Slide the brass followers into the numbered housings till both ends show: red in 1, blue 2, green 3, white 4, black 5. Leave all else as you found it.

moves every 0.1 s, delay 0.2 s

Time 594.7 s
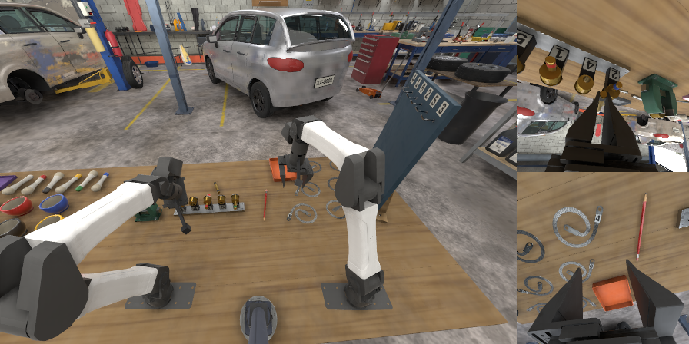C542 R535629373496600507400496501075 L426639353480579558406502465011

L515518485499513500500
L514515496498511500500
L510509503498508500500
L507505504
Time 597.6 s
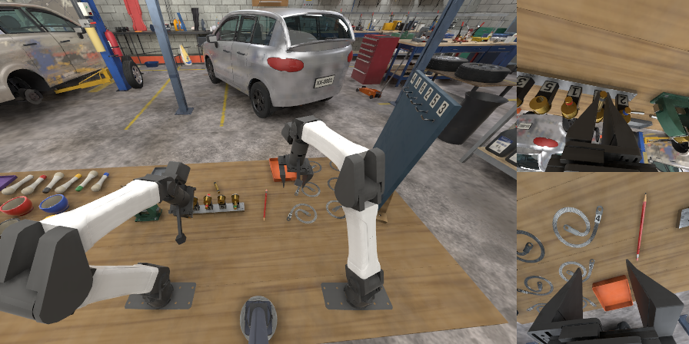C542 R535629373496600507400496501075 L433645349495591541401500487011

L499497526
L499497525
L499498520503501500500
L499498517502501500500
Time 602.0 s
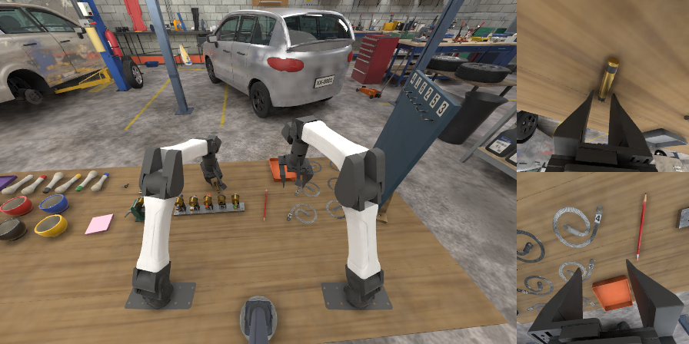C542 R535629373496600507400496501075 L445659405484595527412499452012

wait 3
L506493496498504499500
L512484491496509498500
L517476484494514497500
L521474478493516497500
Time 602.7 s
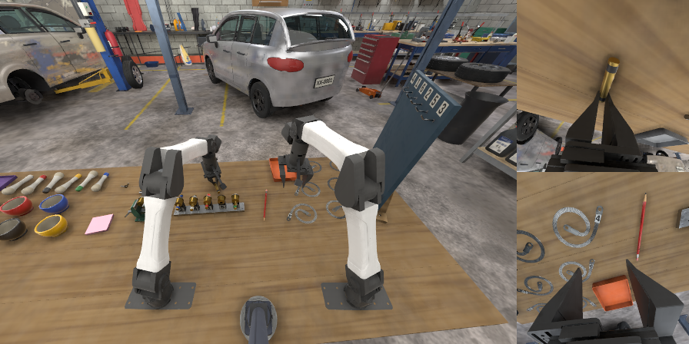C542 R535629373496600507400496501075 L447657403486596525410499456011

L523475475492517497500
L523481474491517498500
L519488477491515498500
L515494482493512498500
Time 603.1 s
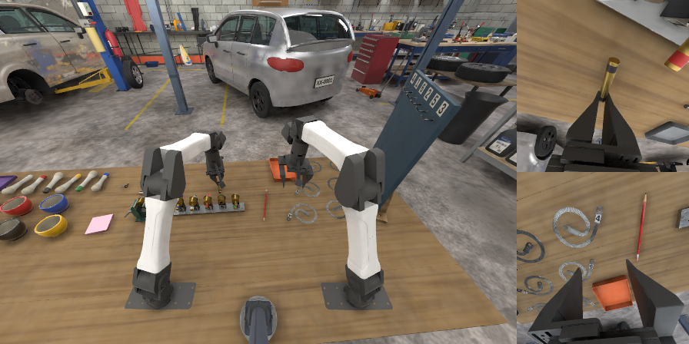C542 R535629373496600507400496501075 L455649395494598517403498475011

L511498488495508499500
L506500492497505499500
L503500496
hold
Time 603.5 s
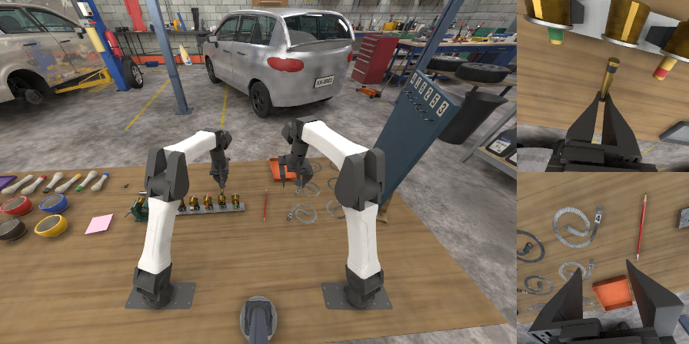C542 R535629373496600507400496501075 L459647390497599511401498487011

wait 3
L502499495
L503498491500501500500
L502498489
L502498490
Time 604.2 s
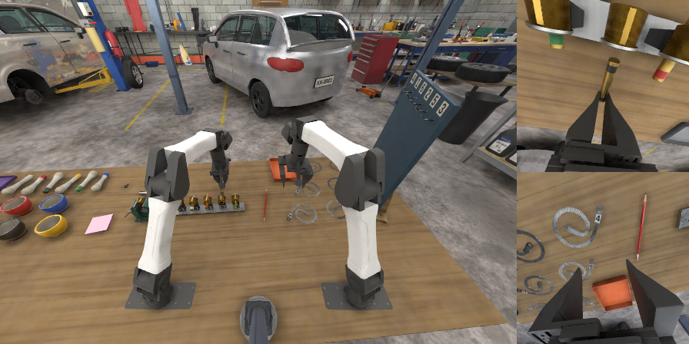C542 R535629373496600507400496501075 L459648389497599511401498488011

L500498490
L499498490501500501500
L499496490505500501500
L499495489508500502500
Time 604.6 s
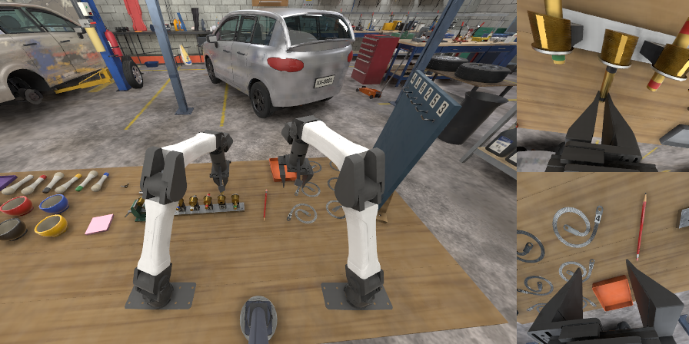C542 R535629373496600507400496501075 L460647386497599512401499488011

L499493488510500502500
L499494486509500502500
L498496486505500501500
hold
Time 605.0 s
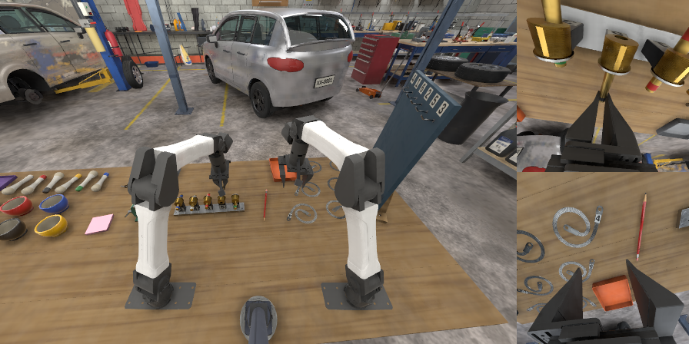C542 R535629373496600507400496501075 L460645385496596526401499488011

L499499495
hold
L499499496499500501509
L499499490
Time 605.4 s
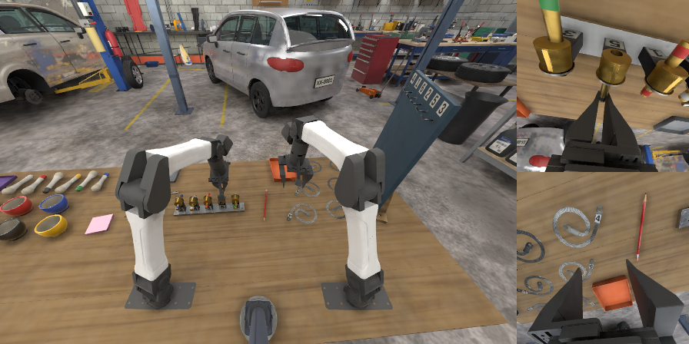C542 R535629373496600507400496501075 L460645383496596529401499488011

L500499484500500500500
L500500481
L500500482
L500500486501500501500
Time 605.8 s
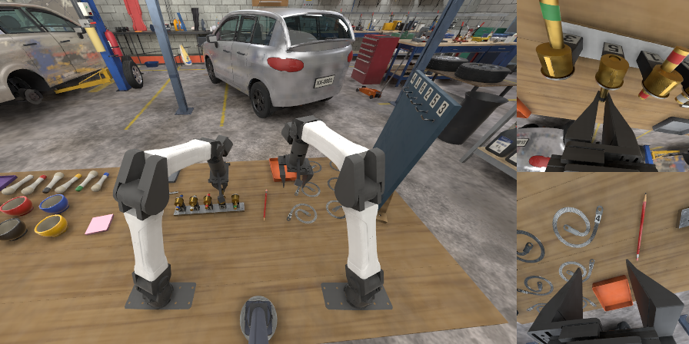C542 R535629373496600507400496501075 L460645379496595529401500488012

L500499490
hold
L500499497500500500500
hold
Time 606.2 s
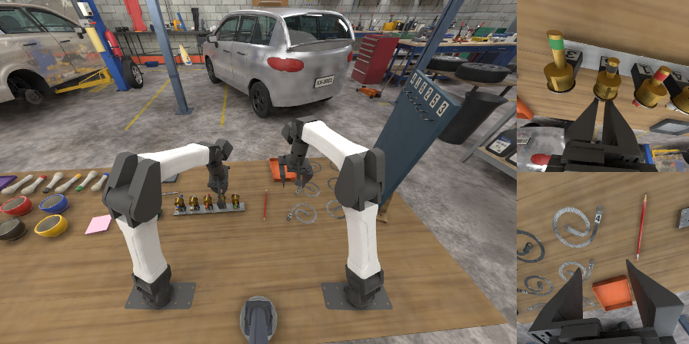C542 R535629373496600507400496501075 L461645375496595530401499488012

hold
L499499499500500500529
hold
hold
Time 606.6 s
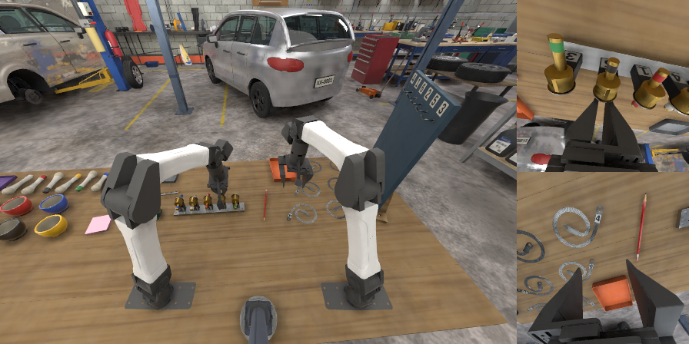C542 R535629373496600507400496501075 L461645375496595531401499489012

hold
hold
hold
L500492505500500500534
L500483513
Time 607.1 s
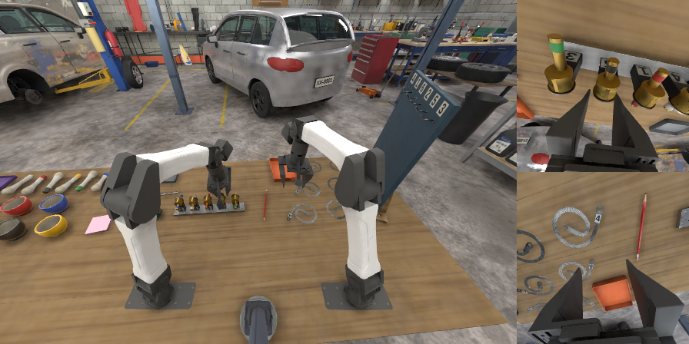C542 R535629373496600507400496501075 L460645375496595531401499488041

L500472521
L498466524499501499500
L498467522
L498473518
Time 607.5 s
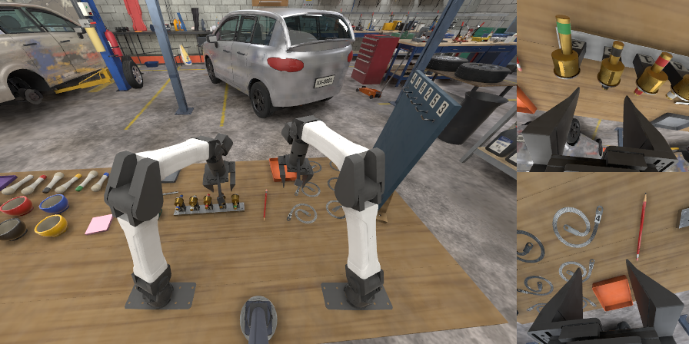C542 R535629373496600507400496501075 L460638380496595531401500488075

L498484510
hold
hold
L501500500500500500500
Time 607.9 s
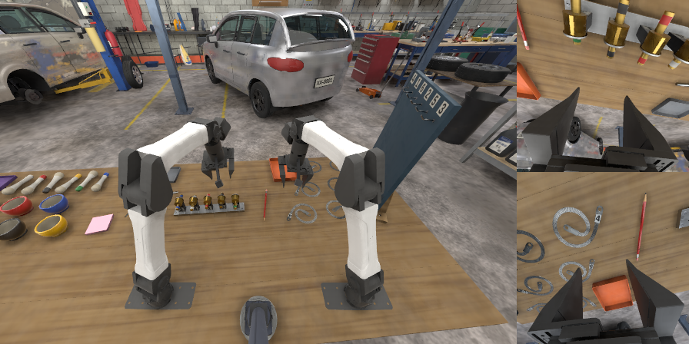C542 R535629373496600507400496501075 L460629386497595531401500489075

hold
L500500500
hold
hold
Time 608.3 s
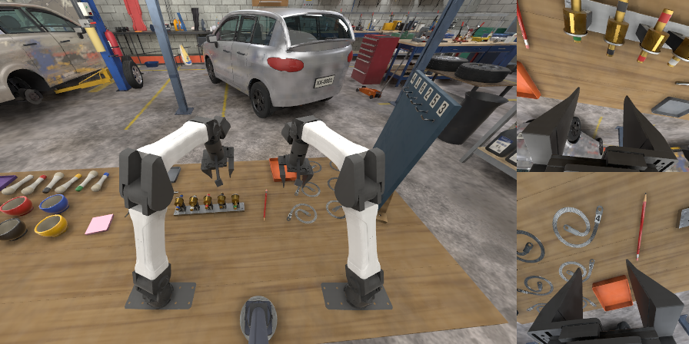C542 R535629373496600507400496501075 L460628386497595531401500489075

hold
hold
hold
hold
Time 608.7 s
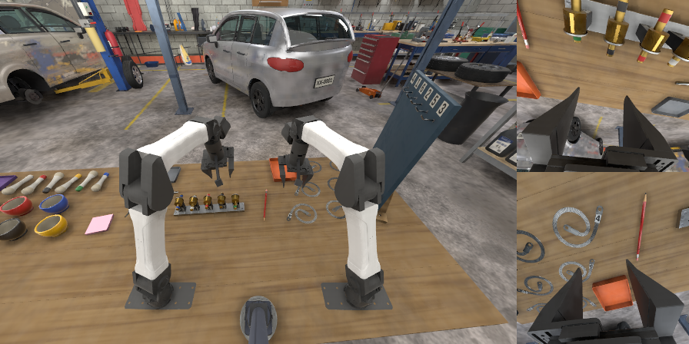C542 R535629373496600507400496501075 L460628386497595531401500489075

done
